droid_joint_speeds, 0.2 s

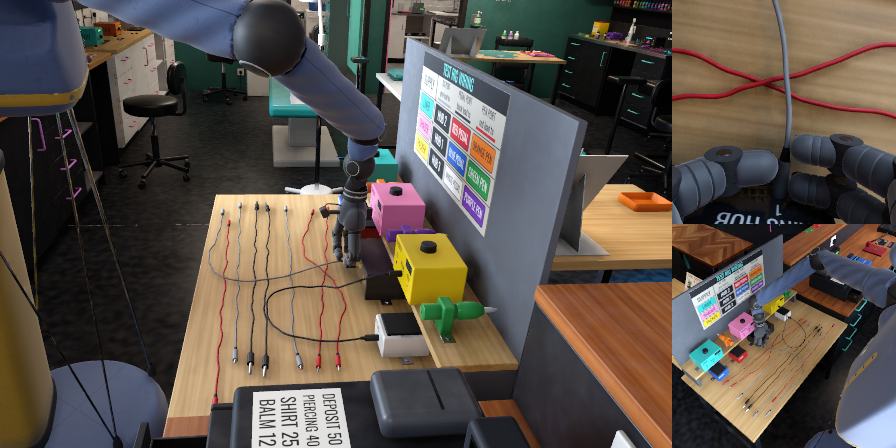R joints 76 42 -110 83 -62 -4 48, 756 -348 823, -7 1 -100, 13 99 0, 7, tips 0 -16 158, 15 13 159, -15 14 159. Torso joints 920. Base. Camera 304 -1469 1501, 32 85 -43, 94 -33 5

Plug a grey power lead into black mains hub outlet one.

[0.01, 0.02, 0.00, 0.03, -0.01, -0.01, 0.01, 0.85, 0.000, -0.010, 0.000, 0.000, 0.008, 0.002, 0.000, 0.012, 0.001, 0.000, 0.000, 0.000, 0.00]
